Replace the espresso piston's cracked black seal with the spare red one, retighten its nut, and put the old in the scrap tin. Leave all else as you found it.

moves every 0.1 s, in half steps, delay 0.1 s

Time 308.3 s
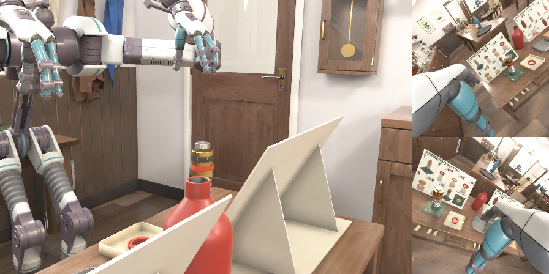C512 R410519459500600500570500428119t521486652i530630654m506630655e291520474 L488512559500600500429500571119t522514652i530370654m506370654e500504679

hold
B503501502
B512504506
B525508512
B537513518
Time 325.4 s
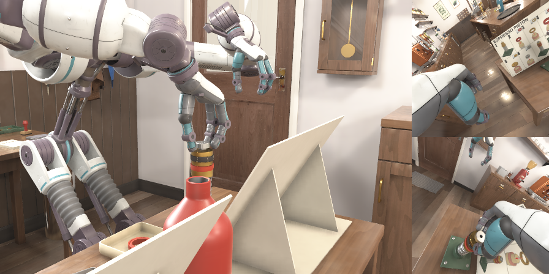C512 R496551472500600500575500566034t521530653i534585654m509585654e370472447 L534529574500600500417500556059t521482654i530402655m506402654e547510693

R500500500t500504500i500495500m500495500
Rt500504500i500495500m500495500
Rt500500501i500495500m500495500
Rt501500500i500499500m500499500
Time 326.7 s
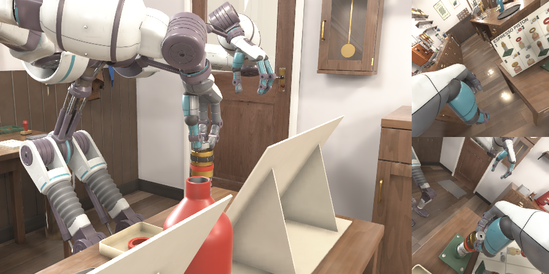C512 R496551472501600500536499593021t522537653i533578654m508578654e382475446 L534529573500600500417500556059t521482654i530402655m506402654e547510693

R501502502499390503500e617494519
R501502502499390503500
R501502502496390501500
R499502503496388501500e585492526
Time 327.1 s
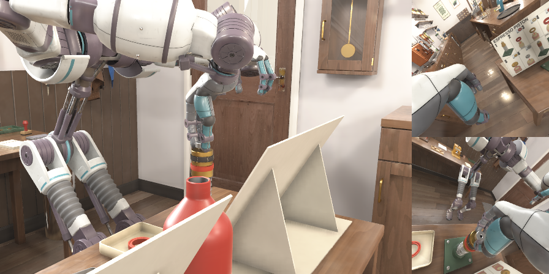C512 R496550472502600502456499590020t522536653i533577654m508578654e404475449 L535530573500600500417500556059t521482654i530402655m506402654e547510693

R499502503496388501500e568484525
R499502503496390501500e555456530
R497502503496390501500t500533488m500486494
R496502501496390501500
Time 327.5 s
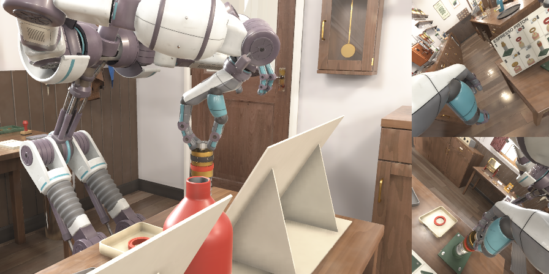C512 R496550472501600502404500529020t523536653i533577654m508577654e418471454 L535530573500600500417500556059t521482654i530402655m506402654e547510693

R496502501497390499500
R496502501499390498500e480478498
R496502501497390499500
R496502501497388499500
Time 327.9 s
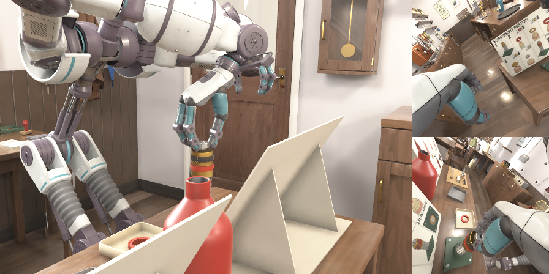C512 R497550472500600501414500450021t523536653i533577654m509577654e418467455 L535530574500600500417500556059t521482654i530402655m506402654e547510693

R496502499499388498500e428488481
R496502499501390497500e412488479
R496502499501390497500
R496502499501390496500t499533488e381512475
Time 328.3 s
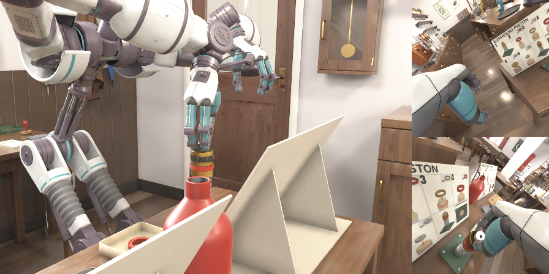C512 R497550472498600500478500402021t523536653i533577654m509577654e405463452 L535530574500600500417500556059t521482654i530402655m506402654e547510693

R496502499501390496500
R496502499501394496500e371534481
R496502499503400497500
R496500499503408497500e394530494
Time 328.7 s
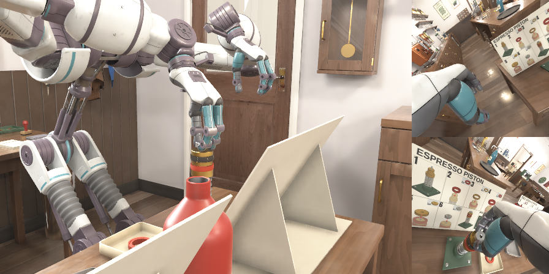C512 R497550472498600499556500417021t522536653i533577654m509578654e381467448 L534529574500600500417500556059t521482654i530402655m506402654e547510693

R496500499502418495500
R497500499503426497500
R497500499503440497500
R497500499503466497500
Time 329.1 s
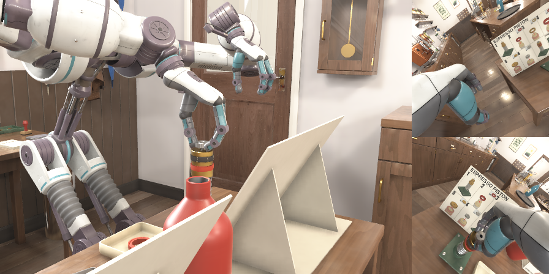C512 R496550473499600498594501466021t522537653i533578654m509579654e364473447 L534530574500600500417500556059t521482654i530402655m506402654e547510693

hold
hold
Rt499527490i498486495m499487494
Rt499512497i499494498m500494498
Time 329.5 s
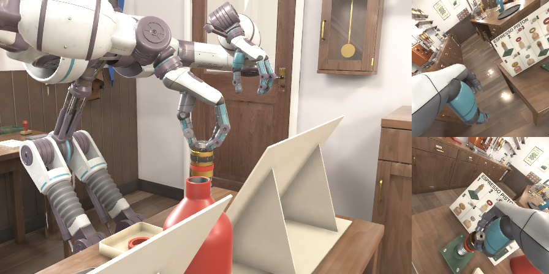C512 R496550473500600499598500480021t521537653i533578654m509579654e361474447 L534530574500600500417500556059t521482654i530402655m506402654e547510693

Rt501500500i500501500m501500500e499514498
R499500498t500499500m501500500
Rm500500499
R500502500500504500500t499500500i499500500m499500500e502506499
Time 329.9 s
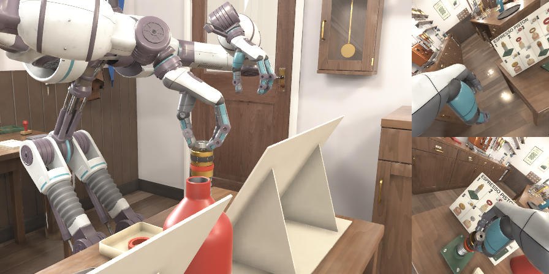C512 R496550472500600500598500480024t522535653i534580655m509580655e361476447 L534529574500600500417500556059t521482654i530402655m506402654e547510693

R498502501501530502500t500498500i499502500m499502500e509524495
R498500501501560502500t500494500i500506500m500506500
R499500498498576501500i500507500m500507500
R502502499498586501500t500497500i500506499
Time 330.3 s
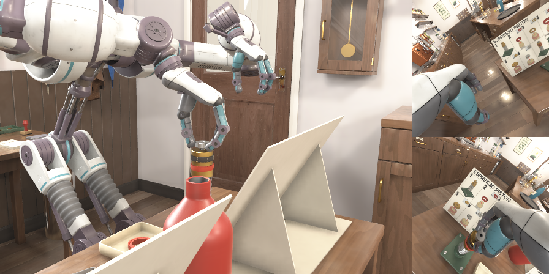C512 R496550473500600501591501459030t521532653i533583655m509583655e363479446 L534529574500600500417500556059t521482654i530402655m506402654e547510693

R503500501498592501500i500501500m500501500
R503500501497600503500
R503500501497606503500e629472513
R503502501498610505500m500499500
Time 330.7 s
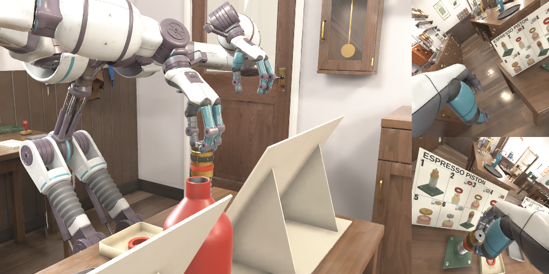C512 R496550472501600501544501410037t521529653i533587655m509587655e381476446 L534529574500600500417500556059t521482654i530402655m506402654e547510693

R503500501498610505500e628466528
R503500501498610505500e619448537
R503498501498610505500
R501498502499610504500e580506523
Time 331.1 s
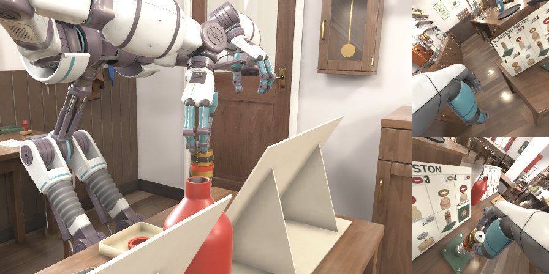C512 R496551472501600501465501406037t521529653i534587655m509587655e405469451 L535529573500600500417500556059t521482654i530402655m506402654e547510693

R502498499499610504500
R501500497499610504500e544516512
R502502499501610504500
R502498499501610504500
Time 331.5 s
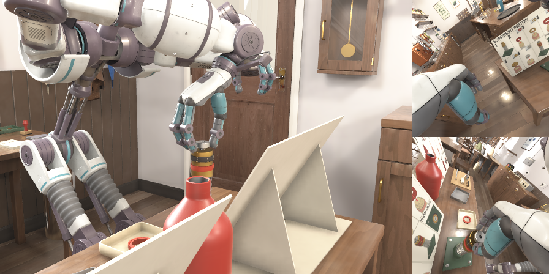C512 R496551472501600500407501462037t521529653i533587655m509587655e418472454 L534530574500600500417500556059t521482654i530402655m506402654e547510693

R499498498503610501500e491518493
R499498498503610501500
R499498498503610501500
R499498498502610499500e440508478
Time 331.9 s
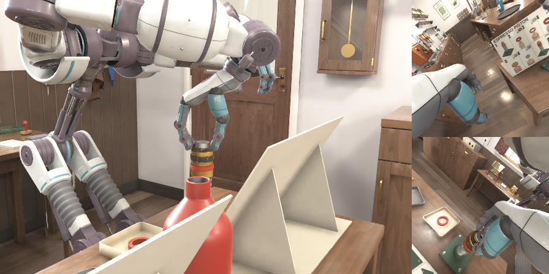C512 R496550472500600499409500542037t521529653i533587655m509587655e416476453 L535530574500600500417500556059t521482654i530402655m506402654e547510693

R499498498502612499500
R500496500502612499500
R500500500504610499500e395504479
R499498498503610497500
